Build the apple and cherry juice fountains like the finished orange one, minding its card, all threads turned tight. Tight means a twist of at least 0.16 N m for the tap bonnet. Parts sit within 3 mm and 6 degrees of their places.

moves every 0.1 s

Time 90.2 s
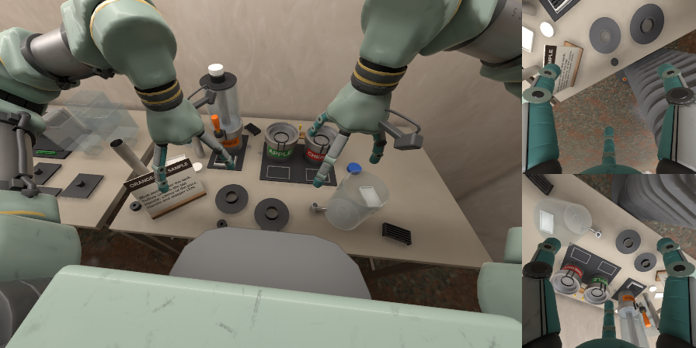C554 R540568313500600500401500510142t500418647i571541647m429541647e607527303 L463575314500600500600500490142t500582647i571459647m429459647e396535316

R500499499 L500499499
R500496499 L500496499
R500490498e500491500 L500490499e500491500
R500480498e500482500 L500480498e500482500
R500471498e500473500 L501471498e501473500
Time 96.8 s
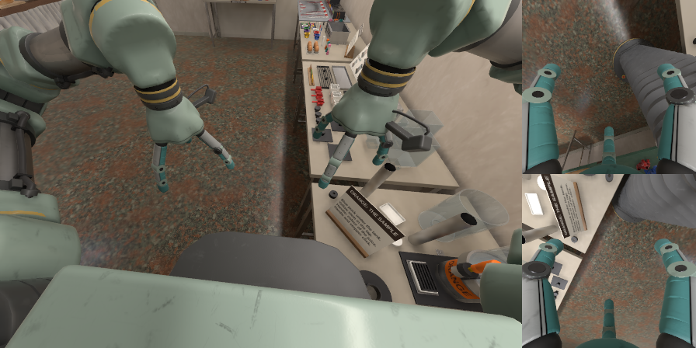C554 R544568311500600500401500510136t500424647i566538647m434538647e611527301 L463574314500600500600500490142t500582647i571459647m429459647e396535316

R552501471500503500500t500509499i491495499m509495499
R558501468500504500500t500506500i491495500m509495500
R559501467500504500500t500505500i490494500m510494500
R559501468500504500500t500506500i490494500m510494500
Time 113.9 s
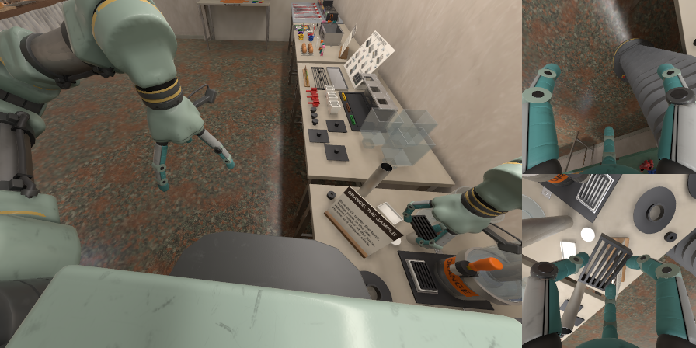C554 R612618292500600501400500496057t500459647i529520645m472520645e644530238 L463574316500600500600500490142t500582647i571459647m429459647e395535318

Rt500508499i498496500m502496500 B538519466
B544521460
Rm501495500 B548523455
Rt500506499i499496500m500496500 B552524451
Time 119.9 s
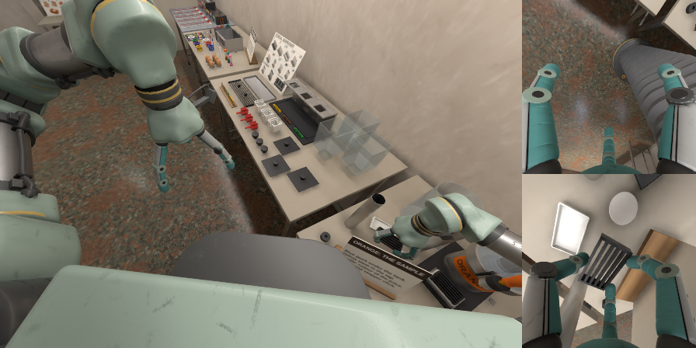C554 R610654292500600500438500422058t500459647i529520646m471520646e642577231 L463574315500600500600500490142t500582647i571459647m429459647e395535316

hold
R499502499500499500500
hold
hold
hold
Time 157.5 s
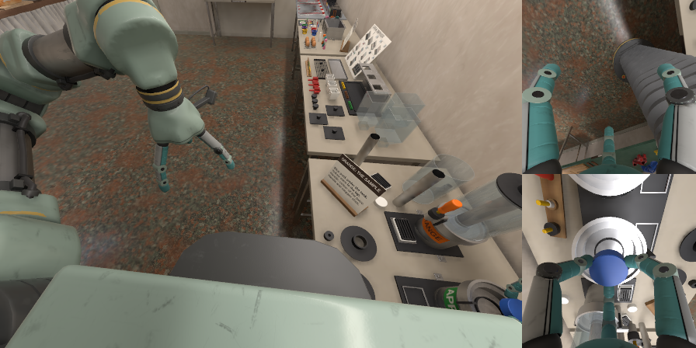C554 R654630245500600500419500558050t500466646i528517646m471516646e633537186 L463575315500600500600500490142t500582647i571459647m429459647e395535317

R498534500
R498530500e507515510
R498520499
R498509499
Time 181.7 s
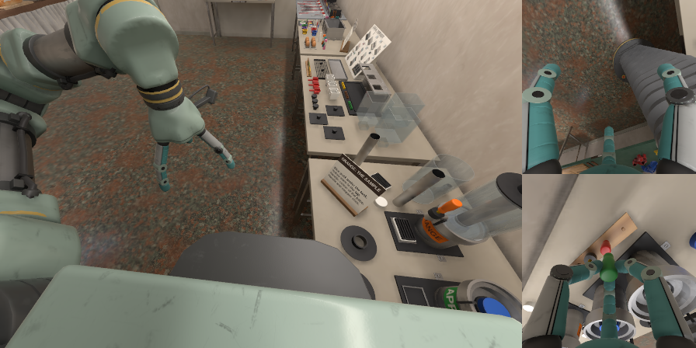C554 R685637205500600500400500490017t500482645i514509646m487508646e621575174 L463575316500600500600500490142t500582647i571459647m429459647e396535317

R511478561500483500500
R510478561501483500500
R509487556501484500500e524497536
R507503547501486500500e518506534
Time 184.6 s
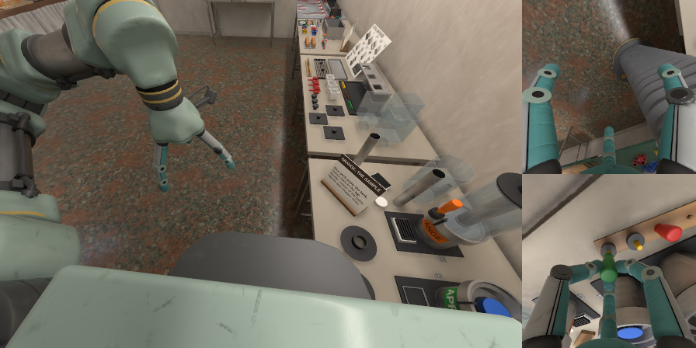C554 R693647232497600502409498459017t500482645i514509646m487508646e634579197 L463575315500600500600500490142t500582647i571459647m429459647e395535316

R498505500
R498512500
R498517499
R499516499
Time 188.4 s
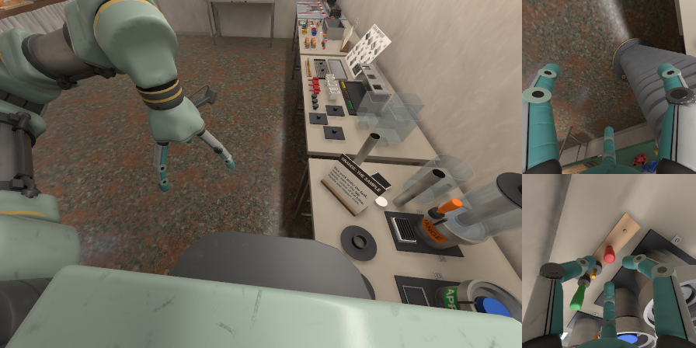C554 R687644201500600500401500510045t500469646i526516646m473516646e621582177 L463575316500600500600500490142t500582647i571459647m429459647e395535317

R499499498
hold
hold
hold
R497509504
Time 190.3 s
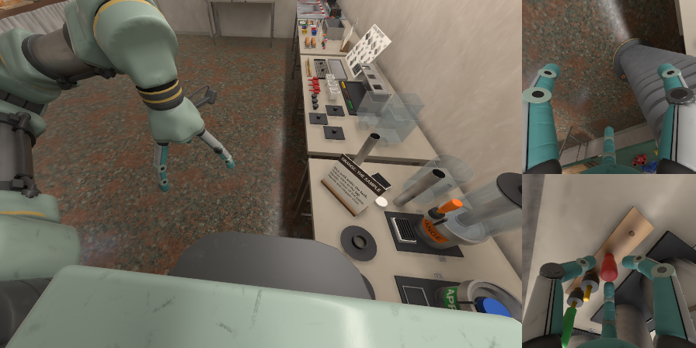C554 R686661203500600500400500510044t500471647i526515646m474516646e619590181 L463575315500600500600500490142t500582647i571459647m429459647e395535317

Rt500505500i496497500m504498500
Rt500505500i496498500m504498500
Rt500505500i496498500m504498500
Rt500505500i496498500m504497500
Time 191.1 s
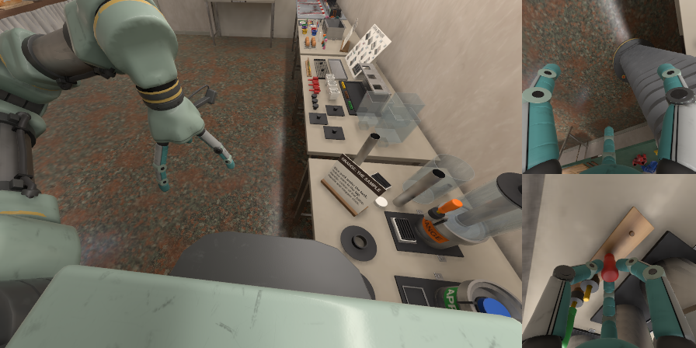C554 R686661203501600500400500510023t500482647i517510647m482510647e619590181 L463575315500600500600500490142t500582647i571459647m429459647e395535317

Rt500515492i481489489m518489489
Rt500529481i465480471m534480472
Rt500532478i462479466m536479467
Rt500528482i466481472m532482474
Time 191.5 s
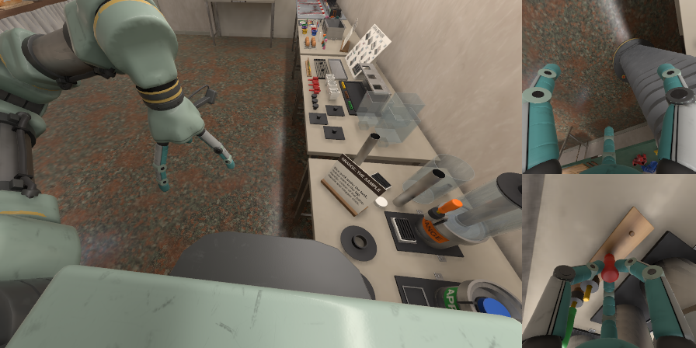C554 R686661203501600500400500510018t500484645i516509646m485509645e619590181 L463575315500600500600500490142t500582647i571459647m429459647e395535317

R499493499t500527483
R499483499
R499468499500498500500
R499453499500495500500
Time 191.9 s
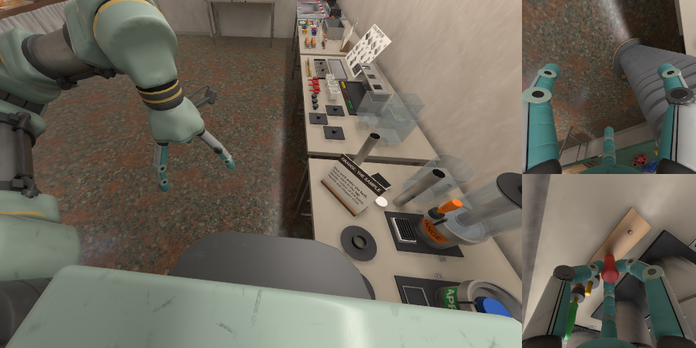C554 R686656203501600500400500509018t500485645i516509646m485509645e619587179 L463575315500600500600500490142t500582647i571459647m429459647e395535317

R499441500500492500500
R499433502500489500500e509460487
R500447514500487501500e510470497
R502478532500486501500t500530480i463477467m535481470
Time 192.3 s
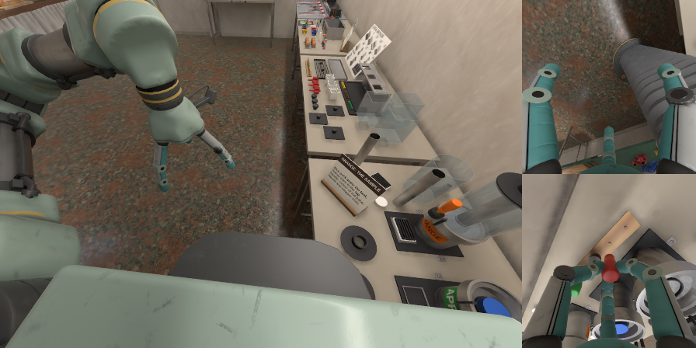C554 R686636204501600500400501498017t500485645i515511646m484506645e621575175 L463575316500600500600500490142t500582647i571459647m429459647e395535317

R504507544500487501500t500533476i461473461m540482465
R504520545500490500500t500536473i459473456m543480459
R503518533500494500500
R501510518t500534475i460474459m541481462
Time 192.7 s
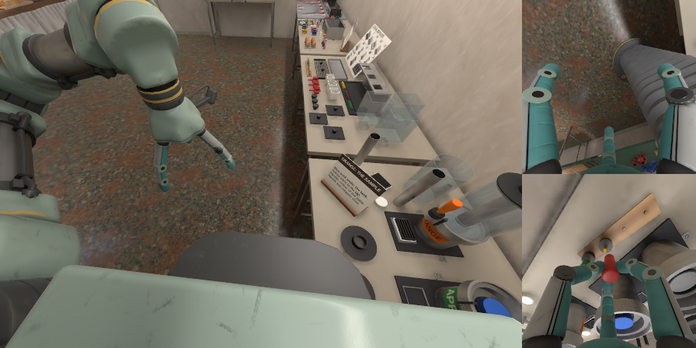C554 R687640218500600500401500485017t500485645i515510645m484507645e627577182 L463575316500600500600500490142t500582647i571459647m429459647e395535316

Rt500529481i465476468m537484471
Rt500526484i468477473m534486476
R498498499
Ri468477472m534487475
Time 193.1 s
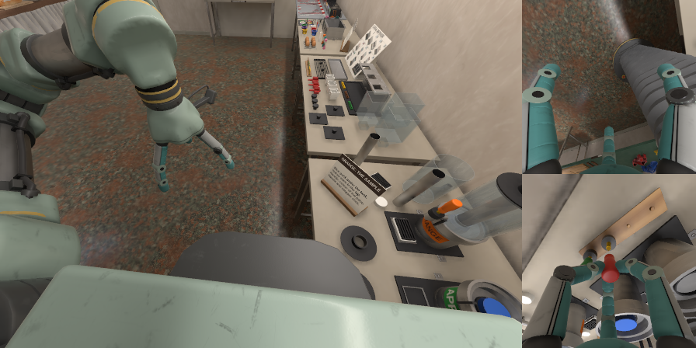C554 R687641220500600500401500484017t500485645i515510646m484507645e627578184 L463575315500600500600500490142t500582647i571459647m429459647e395535317

hold
hold
hold
hold
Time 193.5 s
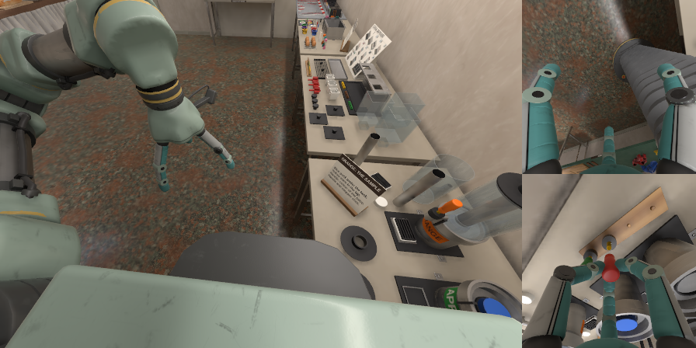C554 R687642220500600500401500484018t500485645i517509646m486509645e627578184 L463575315500600500600500490142t500582647i571459647m429459647e395535317

Rt500527483i464479470m532484475
Rt500527482i463479468m533483474
R500498498t500528481i462478467m533482473
R504500495500500501500t500529481i461478466m534482472
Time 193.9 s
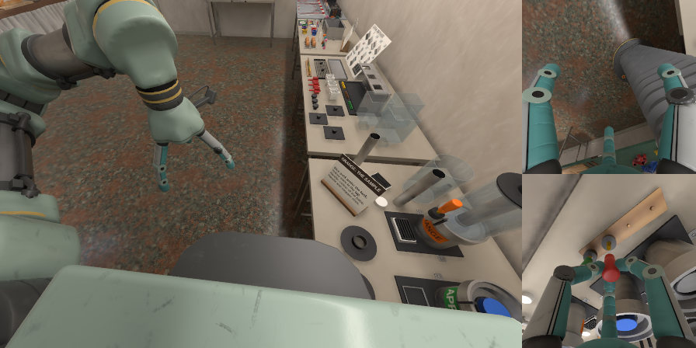C554 R687642220500600500401500484017t500485645i517508646m486509645e627578184 L463575315500600500600500490142t500582647i571459647m429459647e395535317

R508502491t500529480i460478465m535482471
R507506491500500502500t500530480i460477464m536481470
R504508494t501531479i459477462m536481469
R501507497t501531478i459477461m537480468
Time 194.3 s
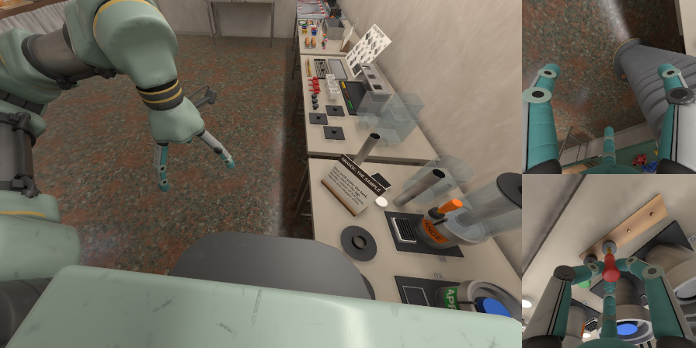C554 R690644218498600500401498484017t500485645i517509646m486509645e629577186 L463575315500600500600500490142t500582647i571459647m429459647e395535317

R500504498t501531478
R499503499t501531478
R499503499
R498504499
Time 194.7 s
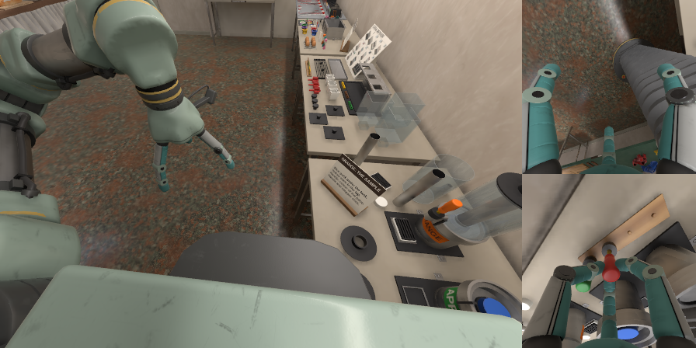C554 R690646218498600500401498484017t500485645i517509646m486509645e629578186 L463575315500600500600500490142t500582647i571459647m429459647e395535317

R499504499
hold
hold
hold
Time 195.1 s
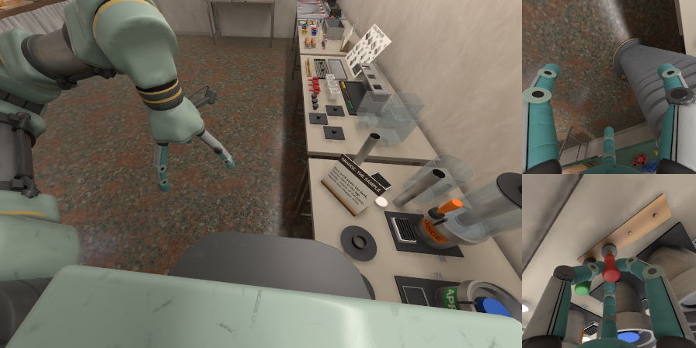C554 R690647218498600500401498484017t500485645i517509646m486509645e628579187 L463575315500600500600500490142t500582647i571459647m429459647e395535317

hold
R498505499t501531478i458478460m536480468
R498512499t501531478
R498517499t501531478
R499516499t501530479
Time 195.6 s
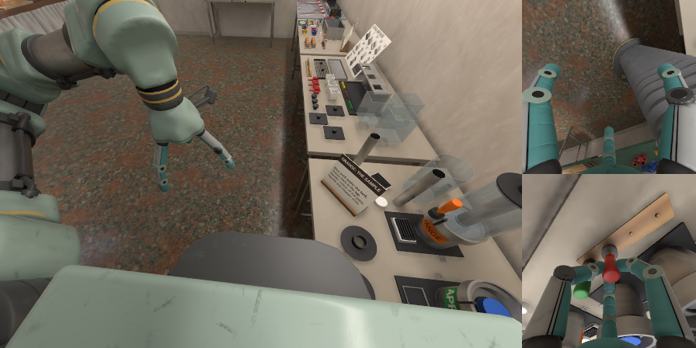C554 R690649218498600500401498484017t500486644i517509645m486509644e629580187 L463575315500600500600500490142t500582647i571459647m429459647e396535317

R498516498t500534474i457476458m539476460
R499516497t500535474i457475457m540476459
R500515496500500501500
Rt500534474
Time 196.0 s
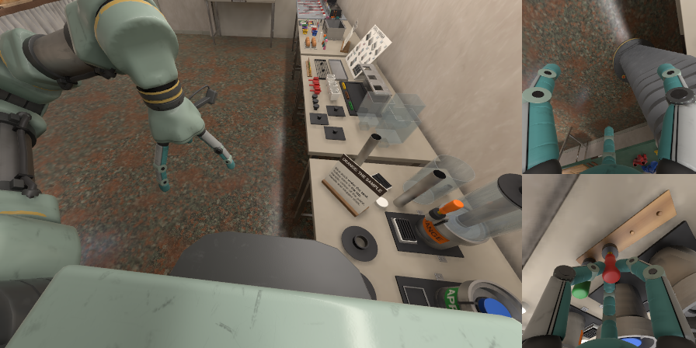C554 R691650219499600500401499484017t500486644i517509645m486509644e631581188 L463575315500600500600499490142t500582647i571459647m429459647e397535317

hold
hold
hold
R499507496
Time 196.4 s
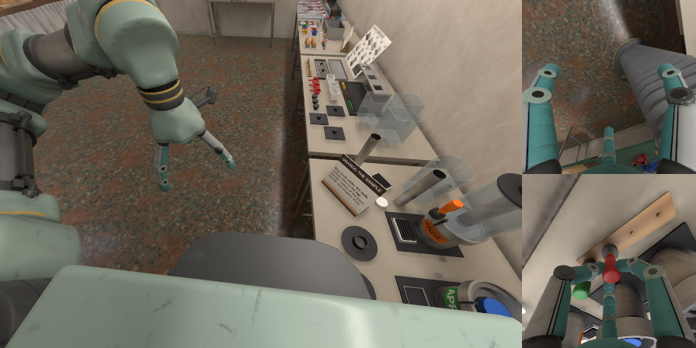C554 R691650219499600500401499484017t500486644i517509645m486509644e631581188 L463575315500600500600500490142t500582647i571459647m429459647e397535317

R500501496e498503499
R500500496
hold
hold
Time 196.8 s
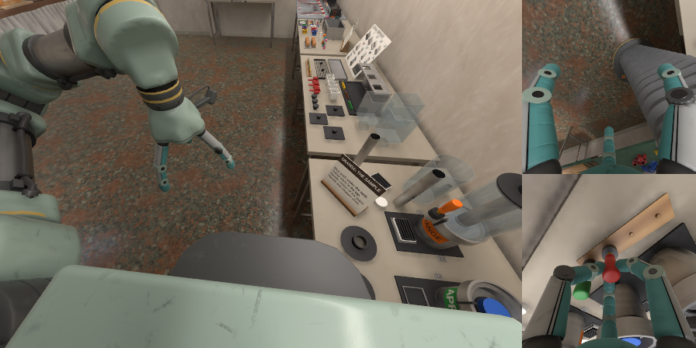C554 R690649218498600500401498484017t500486644i517509645m486509644e628581188 L463575315500600500600500490142t500582647i571459647m429459647e395535317

hold
hold
Rt500519489i473485483m524486484
R499500499t500499500i499500500m501500500
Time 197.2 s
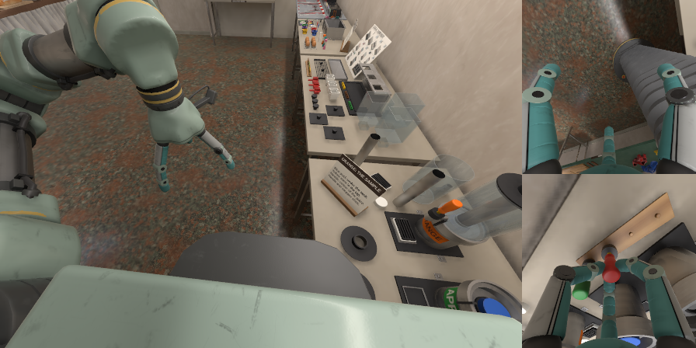C554 R690649218498600500401498484017t500486644i517509645m486509644e629581188 L463575315500600500600500490142t500582647i571459647m429459647e396535317

Rt500499500i501500500m499500500
R499499499t500498500i501501500m498501500
Rt500497500i502501500m498501500
R499497499t500493501i504502500m495503501
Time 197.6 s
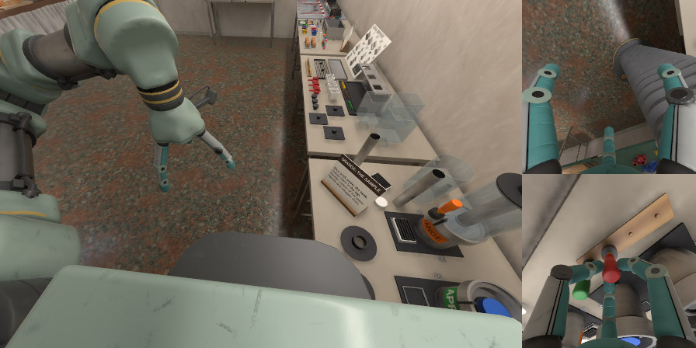C554 R690650218498600500401497484024t500482645i520511646m483510645e628581187 L463575315500600500600500490142t500582647i571459647m429459647e395535317

R499489499t500492501i505503500m494503501
R498479500t500494501i503502500
R491466505
R483457512t500498501
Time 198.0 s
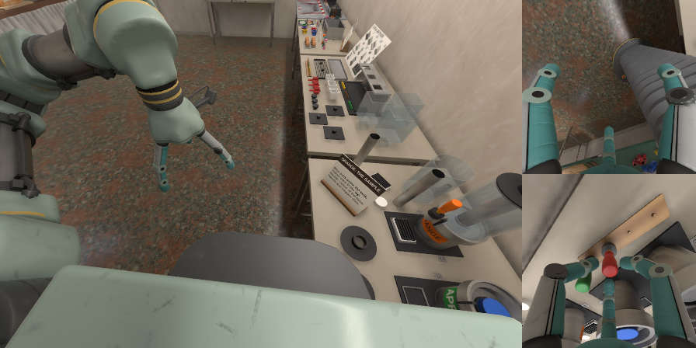C554 R689644218498600500401498484036t500475646i523513646m478513646e628578186 L463575315500600500600500490142t500582647i571459647m429459647e395535317

R472453521i500500501m499501501
R464453528e497485487
R458455533e497494492
R456456535e499495496
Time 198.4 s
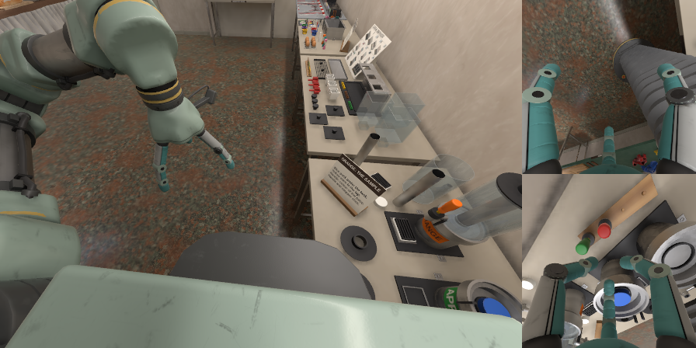C554 R679629227498600500401498484038t500473647i524513647m477514647e627573180 L463575315500600500600500490142t500582647i571459647m429459647e395535317

R455458536e502494500
R454459536e506489504
R453461537e509488508
R453461537500500500500e512488513
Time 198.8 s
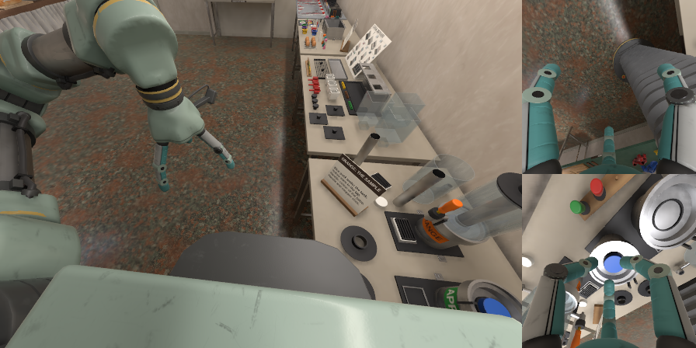C554 R663615240498600500401498484038t500473647i524513647m477514647e628570181 L463575315500600500600500490142t500582647i571459647m429459647e395535317

R452461538e515489519
R452461537
R452461538
R453462537
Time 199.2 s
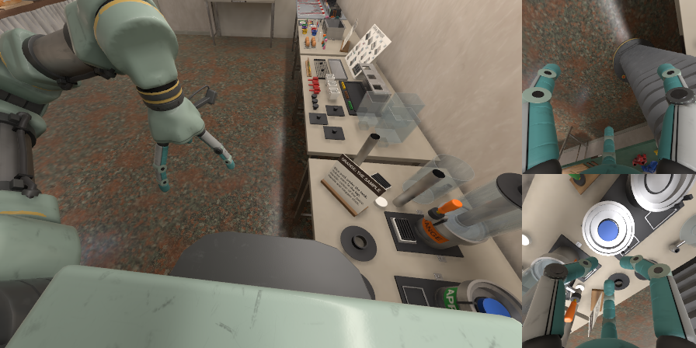C554 R648602253499600500401499484038t500473647i524513647m477514647e633566188 L463575315500600500600500490142t500582647i571459647m429459647e395535317

R453462537
R453461537
R453461537
R452461537500499500500
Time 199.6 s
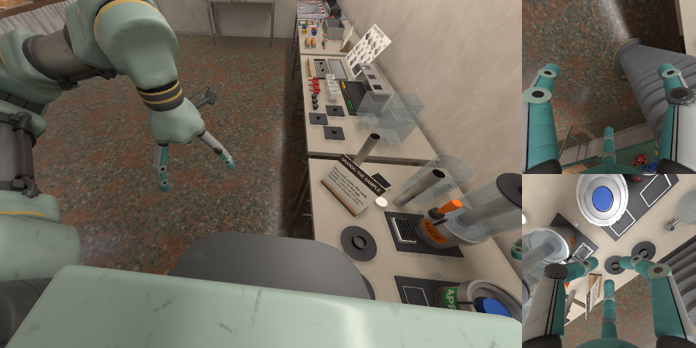C554 R632590266499600500401499484038t500473647i524513647m477514647e641560202 L463575315500600500600500490142t500582647i571459647m429459647e395535317

R453461537
R452461537
R452461537
R453461537501500500500
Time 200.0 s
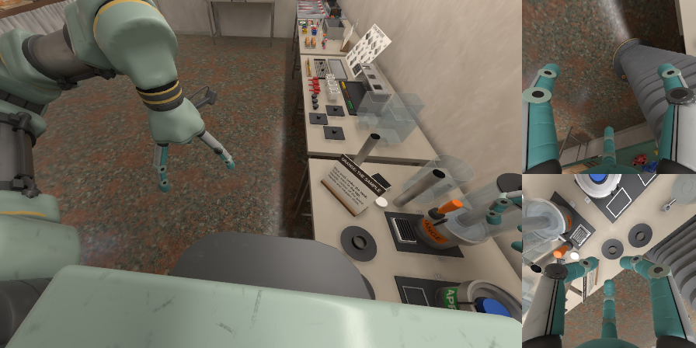C554 R616577279499600499401499483038t500473647i524513647m477514647e646549224 L463575315500600500600500490142t500582647i571459647m429459647e395535316

R453461537
R453461536e490445556
R452461536e484443554
R452461537e479444552
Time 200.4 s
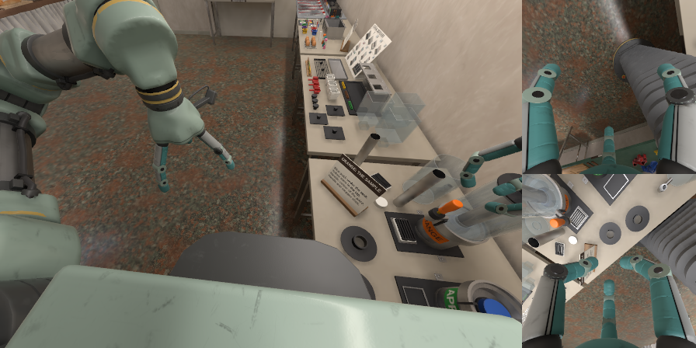C554 R600564292500600500401500483038t500473647i524513647m477514647e644531243 L463575315500600500600500490142t500582647i571459647m429459647e395535316

R452461537e474449553
R453462537e469454553
R453463536e467460551
R455464535501500500500e464463547
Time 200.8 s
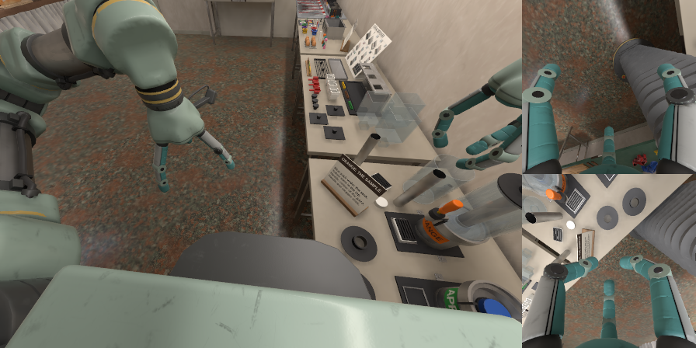C554 R584551305500600500401500483038t500473647i524513647m477514647e635514260 L463575315500600500600500490142t500582647i571459647m429459647e396535316

R460468530e466469540
R468473524e470476531
R480483515
hold
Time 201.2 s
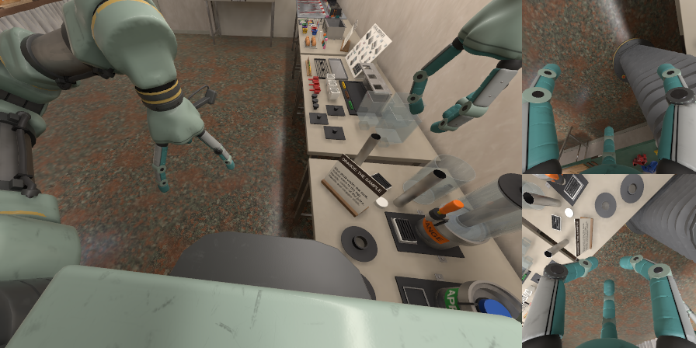C554 R573542314500600500401500483038t500473647i524513647m477514647e625504271 L463575315500600500600500490142t500582647i571459647m429459647e396535316

R498497501
R500498498500500500500
hold
hold
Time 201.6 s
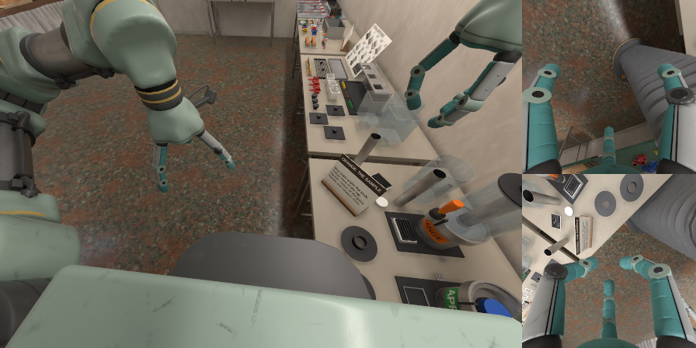C554 R572541315500600500401500484038t500473647i524513647m477514647e624504272 L463574315500600500600500490142t500582647i571459647m429459647e396535316

R499499499
hold
hold
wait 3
R500499498
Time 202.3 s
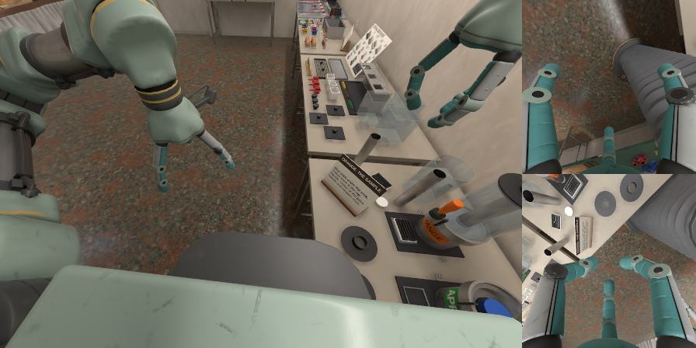C554 R572541315500600500401500483038t500473647i524513647m477514647e624504272 L463574315500600500600500490142t500582647i571459647m429459647e396535316

R501500498
hold
hold
hold
hold
